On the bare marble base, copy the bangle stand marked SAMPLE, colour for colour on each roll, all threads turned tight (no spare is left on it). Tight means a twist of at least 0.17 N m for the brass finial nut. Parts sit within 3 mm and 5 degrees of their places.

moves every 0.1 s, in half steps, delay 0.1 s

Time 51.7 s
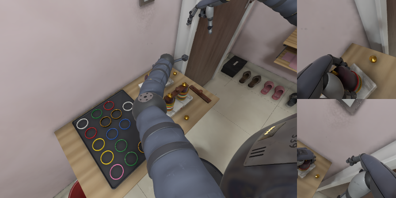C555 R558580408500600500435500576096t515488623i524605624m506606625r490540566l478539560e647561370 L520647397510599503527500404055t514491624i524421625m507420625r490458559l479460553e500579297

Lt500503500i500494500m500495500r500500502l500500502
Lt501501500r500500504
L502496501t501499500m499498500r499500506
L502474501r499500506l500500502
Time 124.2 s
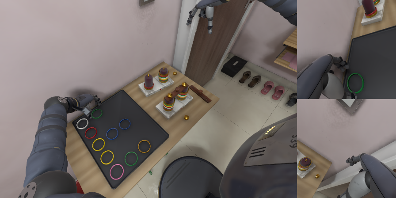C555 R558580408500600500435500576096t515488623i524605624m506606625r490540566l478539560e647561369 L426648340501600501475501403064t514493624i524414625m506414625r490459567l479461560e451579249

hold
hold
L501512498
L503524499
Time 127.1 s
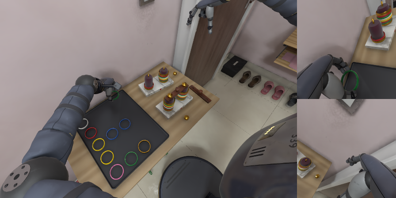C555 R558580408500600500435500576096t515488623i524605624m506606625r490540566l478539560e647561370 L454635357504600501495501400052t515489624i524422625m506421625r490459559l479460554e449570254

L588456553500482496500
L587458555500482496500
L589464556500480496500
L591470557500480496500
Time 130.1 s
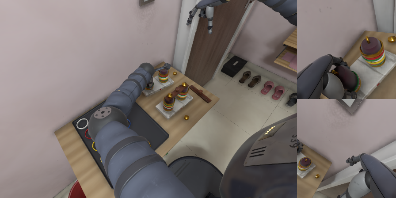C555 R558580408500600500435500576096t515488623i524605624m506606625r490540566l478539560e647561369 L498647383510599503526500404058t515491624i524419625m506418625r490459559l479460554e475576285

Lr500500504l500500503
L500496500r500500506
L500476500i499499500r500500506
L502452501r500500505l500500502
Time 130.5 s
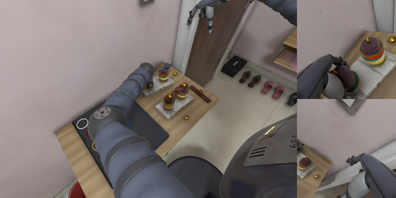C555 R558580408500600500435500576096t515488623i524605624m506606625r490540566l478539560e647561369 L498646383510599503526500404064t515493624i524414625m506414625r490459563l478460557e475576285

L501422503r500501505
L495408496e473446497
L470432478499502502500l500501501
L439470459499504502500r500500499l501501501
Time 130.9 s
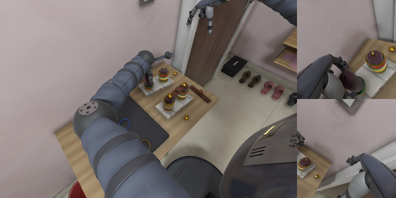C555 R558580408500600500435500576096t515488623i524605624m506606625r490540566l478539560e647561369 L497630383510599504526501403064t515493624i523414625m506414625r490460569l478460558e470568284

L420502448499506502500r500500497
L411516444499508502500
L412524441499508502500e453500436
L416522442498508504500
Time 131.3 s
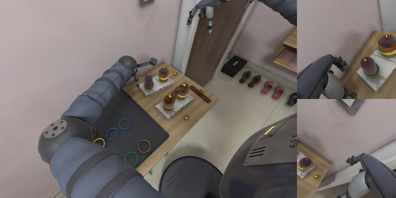C555 R558580408500600500435500576096t515488623i524605624m506606625r490540566l478539560e647561369 L479630371509600503521501402064t515493624i523414625m506414625r490460567l479461559e459566272

L416520442498508504500
L416522442499508502500
L413522443501506503500
L413524443501506503500e476498444
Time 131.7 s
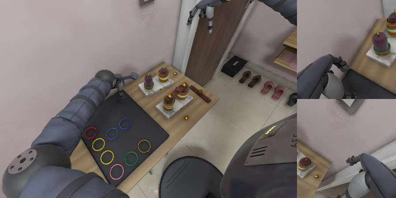C555 R558580408500600500435500576096t515488623i524605624m506606625r490540566l478539560e647561369 L461635359506600502516501401064t515493624i523414625m506414625r490460567l479461559e451567258

L414524441498508504500
L413520443498508504500
L415522444499508502500
L415522444501508503500
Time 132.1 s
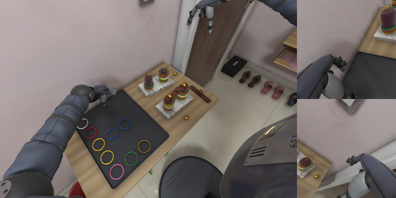C555 R558580408500600500435500576096t515488623i524605624m506606625r490540566l478539560e647561369 L442640346504600501510501401064t515493624i523414625m506414625r490460567l479461559e446567247

L414522441500508504500
L414520441498508504500
L418522443498506504500e501516478
L423522447500506504500e502516486
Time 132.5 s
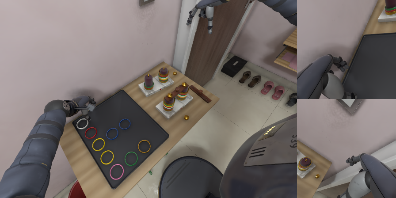C555 R558580408500600500435500576096t515488623i524605624m506606625r490540566l478539560e647561369 L423645333502600501504501400064t515493624i523414625m506414625r490460567l479461559e446571238

L438516458501506503500e503516493
L458510471e501508498
L480506487499502502500e502506501
L493500497e500500500
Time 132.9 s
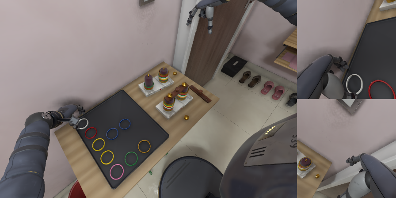C555 R558580408500600500435500576096t515488623i524605624m506606625r490540566l478539560e647561369 L411648325500600501501501400064t515493624i523414625m506414625r490460567l479461559e446574236

hold
hold
L500512500
L500524500
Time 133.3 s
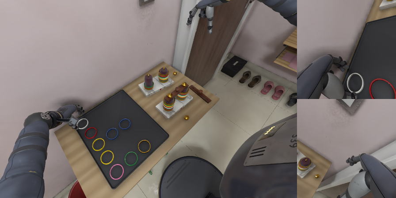C555 R558580408500600500435500576096t515488623i524605624m506606625r490540566l478539560e647561370 L410648325500600501501501400064t515493624i523414625m506414625r490460567l479461559e446574236

L502530501
L502532501
L502528501
L501520498
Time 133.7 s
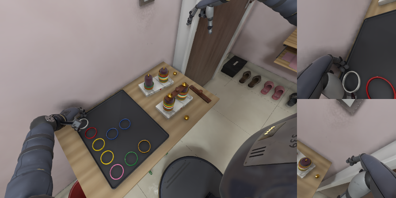C555 R558580408500600500435500576096t515488623i524605624m506606625r490540566l478539560e647561370 L411655325500600501501501400064t515493624i523414625m506414625r490460567l479461559e448578238

hold
L500502500
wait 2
Lt500496500i500505500m500504500
Lt500488500i500512500m500512500
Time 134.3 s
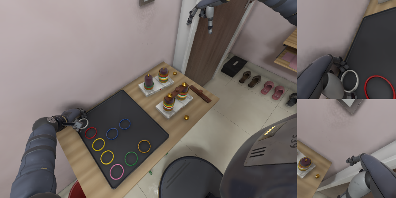C555 R558580408500600500435500576096t515488623i524605624m506606625r490540566l478539560e647561369 L411657325500600501501501400064t515493624i523414625m506414625r490460567l479461559e448579239

Li500512500m500512500
Lt500488500i500512500m500512500
Lt500497500i500499500m500500499r500500499
Lt501494500i500500499m500501499r500500497l500500498
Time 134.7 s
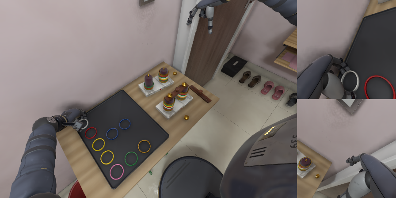C555 R558580408500600500435500576096t515488623i524605624m506606625r490540566l478539560e647561370 L411656325500600501501501400053t515490625i524423626m506422626r490460567l479461559e448579239

L501498498m500500499
L502480501t501493500i500503500m500503500r500500497l500500497
L507458505m500503499r500500497
L527450518501498498500
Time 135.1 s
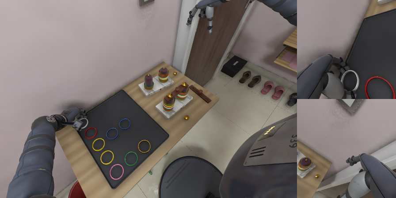C555 R558580408500600500435500576096t515488623i524605624m506606625r490540566l478539560e647561369 L411654325500600501501501400053t515489625i524421625m506421626r490460563l479460557e448578238

L553454534501496498500r500500497l500499498
L571458548499494497500e491462507
L580462556499492497500e493462521
L586464559499492497500m500503500r499499499l500500499e497468527
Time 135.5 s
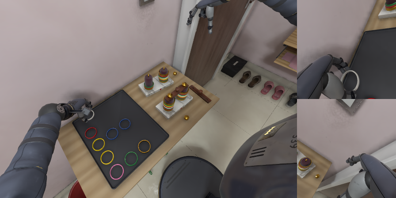C555 R558580408500600500435500576096t515488623i524605624m506606625r490540566l478539560e647561369 L421645332501600501504501400053t515489625i524422626m506421625r490460560l479460555e445571237

L587464557502492496500e499472532
L585464556502492496500
L585464556500494496500
L585464556499494497500
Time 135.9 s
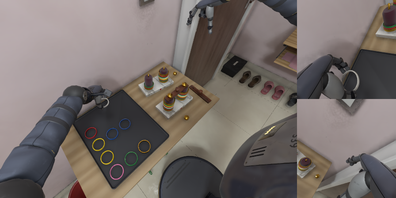C555 R558580408500600500435500576096t515488623i524605624m506606625r490540566l478539560e647561369 L440637345503600502510501400053t515489625i524422626m506421625r490459560l478460554e445565244

L584462558501492498500
L585464556501492498500e518484555
L585464556500492496500e522484560
L587468557500492496500e528488562
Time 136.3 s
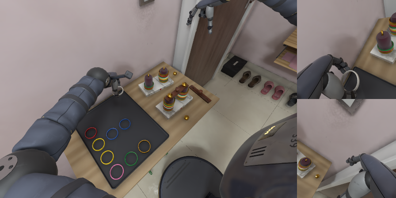C555 R558580408500600500435500576096t515488623i524605624m506606625r490540566l478539560e647561369 L458629357504600502515501401053t515489625i524422626m506421625r490459559l478460554e448562255

L586472559501492498500e533492564
L586478559501492498500e540494569
L588484559501492498500
L588494558501494498500
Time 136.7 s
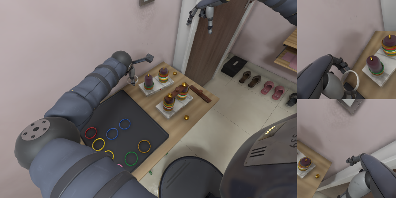C555 R558580408500600500435500576096t515488623i524605624m506606625r490540566l478539560e647561369 L480623372507600502522501402053t515489625i524422626m506421625r490459559l478460554e456560269

L583504555499494497500
L564510543501494498500
L545512528501496498500
L520508513e519502517
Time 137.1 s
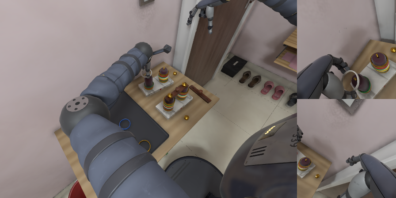C555 R559580408500600500435500576096t515488623i524605624m506606625r490540566l478539560e647561369 L496624382508600502526500403053t515489625i524422626m506421625r490459559l478460554e467562283

Le506494507
hold
hold
L500518500
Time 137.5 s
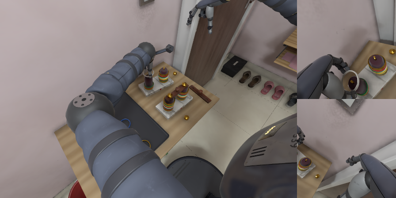C555 R558580408500600500435500576096t515488623i524605624m506606625r490540566l478539560e647561369 L498624383509600502526500404053t515489625i524422626m506421625r490459559l478460554e470562285

L500538500
L500554500
L500560500
L500562500
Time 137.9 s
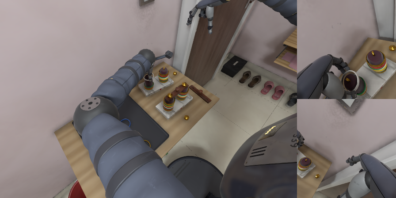C555 R558580408500600500435500576096t515488623i524605624m506606625r490540566l478539560e647561369 L498633384509600502526500404053t515489625i524422626m506421625r490459559l478460554e471566285

L500556500
L498542499
L500526500e507508503
L500512500
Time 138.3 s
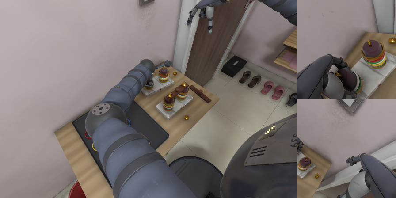C555 R558580408500600500435500576096t515488623i524605624m506606625r490540566l478539560e647561369 L497644384509600502526500403053t515489625i524422626m506421625r490459559l478460554e474573285

hold
hold
Lt500497500i499502500m500501500
Lt501500500i500501500m500501500
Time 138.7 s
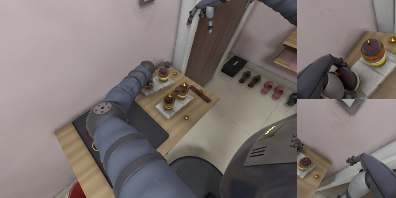C555 R558580408500600500435500576096t515488623i524605624m506606625r490540566l478539560e647561369 L498645384509600502526500404053t515489625i524422626m506421625r490459559l478460554e475573286

Lt500502500i500498500m500498500
Lt500503500i500497500m500497500
Lt500504500i500495500m500495500
Lt500503500i500493500m500494500r500500501l500500501
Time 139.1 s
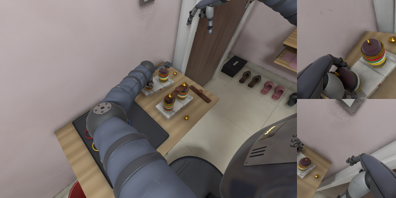C555 R558580408500600500435500576096t515488623i524605624m506606625r490540566l478539560e647561369 L498645384509600502526500404058t515492625i524419626m506419626r490459559l478460554e475573286

Lt500500499i500495500r500500504l500500502
Lt500499500
L500486500r500500505
L500460500l500500502
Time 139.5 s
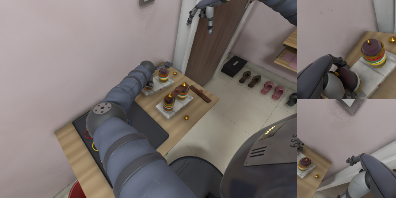C555 R558580408500600500435500576096t515488623i524605624m506606625r490540566l478539560e647561369 L498645384509600502526500404064t515493624i524414626m506414626r490459563l478460556e475573286

L497430497
L495410491500498500500
L475426476499496502500l501500501e461452479
L448474449499492502500
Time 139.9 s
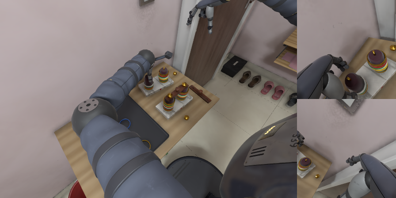C555 R558580408500600500435500576096t515488623i524605624m506606625r490540566l478539560e647561369 L497629383508600503527501404064t515493625i524414626m506413626r490459565l478460557e470566284

L426512429499490502500l501500501
L420524422499490502500
L420524422497490501500l500501501e448500428
L424524424497490501500e455498428
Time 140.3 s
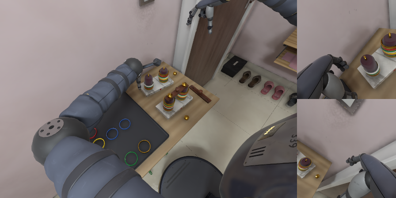C555 R558580408500600500435500576096t515488623i524605624m506606625r490540566l478539560e647561369 L483630370506600503533501406064t515493625i524414626m506413626r490459566l479460558e458564271

L425524426498490504500e460500426
L424526424498490504500l501501501e466506427
L421524425499490502500e470504424
L421524425497488501500e474500424
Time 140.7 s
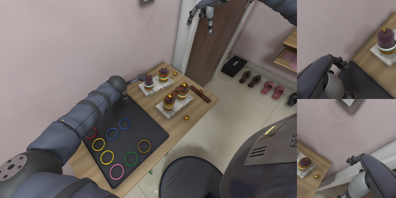C555 R558580408500600500435500576096t515488623i524605624m506606625r490540566l478539560e647561369 L464636351504600503542501409064t515493625i524414626m506413626r490459566l479461559e449565255

L422524423497488503500e479500428
L424524424498490504500e482498429
L423524426499490502500e487498429
L423522426499490502500e491498435
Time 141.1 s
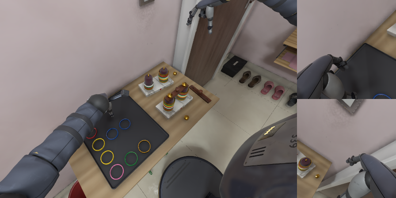C555 R558580408500600500435500576096t515488623i524605624m506606625r490540566l478539560e647561369 L449641336502600502548501412064t515493625i524414626m506413626r490460566l479461560e444565239

L423524426498490504500e495500437
L423524426498490504500e497498442
L434520435499490502500e498496454
L451516451499492502500
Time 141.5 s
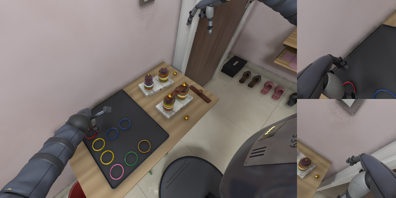C555 R558580408500600500435500576096t515488623i524605624m506606625r490540566l478539560e647561369 L429646318500600501556501417064t515493625i524414626m506413626r490460566l479461560e442564225

L471510472
L488502488
hold
hold
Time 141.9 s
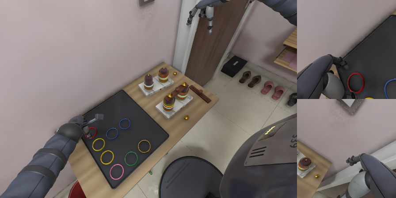C555 R558580408500600500435500576096t515488623i524605624m506606625r490540566l478539560e647561369 L424648312499600501558501418064t515493625i524414626m506413626r490460566l479461560e443564220

hold
hold
L502512501
L503526503
L503532503
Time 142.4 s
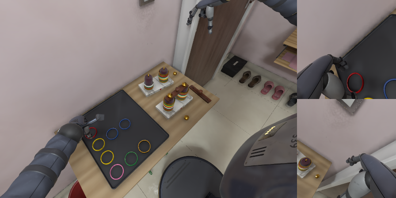C555 R558580408500600500435500576096t515488623i524605624m506606625r490540566l478539560e647561369 L425650312499600501558501418064t515493625i524414626m506413626r490460566l479461560e443564220

L502532501
L501526498
L500518500
L500510500
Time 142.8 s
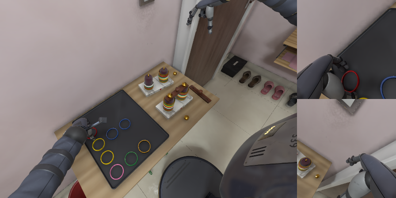C555 R558580408500600500435500576096t515488623i524605624m506606625r490540566l478539560e647561369 L425656313499600501558501418064t515493625i524414626m506413626r490460566l479461560e443568222

hold
hold
Lt500493500i500507500m500508500
Lt500489500i500511500m500512500
Li500511500m500512500
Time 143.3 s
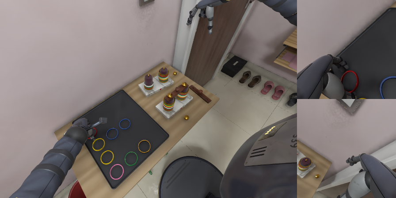C555 R558580408500600500435500576096t515488623i524605624m506606625r490540566l478539560e647561369 L425657313499600501558501418063t515493625i524415626m506415626r490460566l479461560e444569222

Li500511500m500511500
Lt500499499i500500499m500501499
Lt500496499i499500499m500502498r500500497l500500498
L501492498
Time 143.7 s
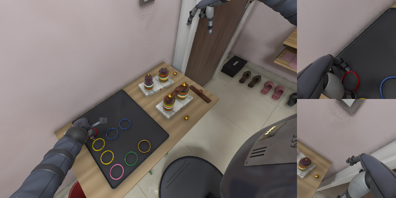C555 R558580408500600500435500576096t515488623i524605624m506606625r490540566l478539560e647561369 L425656313499600501558501418053t515492625i524424626m506423626r490460566l479461560e444569222

L503470499t501493500i500503500m500503499r500500497l501500497
L513452514t501493500m500504500r500500497l501499497
L531452533501502498500e496480515
L552456551501504498500e497484533
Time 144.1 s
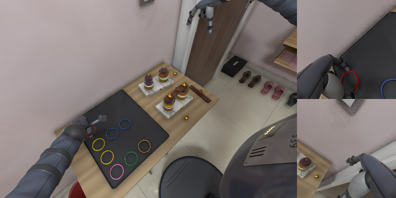C555 R558580408500600500435500576096t515488623i524605624m506606625r490540566l478539560e647561369 L425652313499600501558501418054t515491624i524423625m506422625r490460563l479461557e443567221

L566460563501504498500t500494500r500499498l500499498e499492548
L571464568500504500500e502498555
L570464569500504500500e504496561
L570462569501506498500
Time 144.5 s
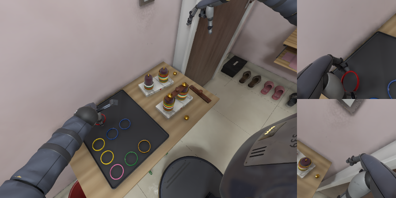C555 R558580408500600500435500576096t515488623i524605624m506606625r490540566l478539560e647561369 L439642327500600501555501417053t515491624i524423626m506423626r490459560l479460554e443564231

L571462568499506497500
L570464569501504498500
L570464569501504498500e518494569
L573464568501506498500e521484572
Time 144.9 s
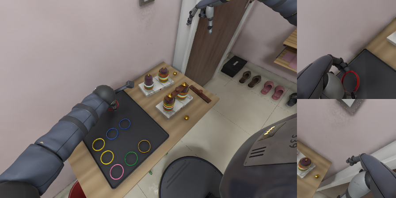C555 R558580408500600500435500576096t515488623i524605624m506606625r490540566l478539560e647561370 L453635340501600501552501415053t515491624i524423626m506423626r490459559l479460554e445564245

L570464569501506498500
L570466569501504498500
L572468570501504498500
L574474571501506498500e543492573
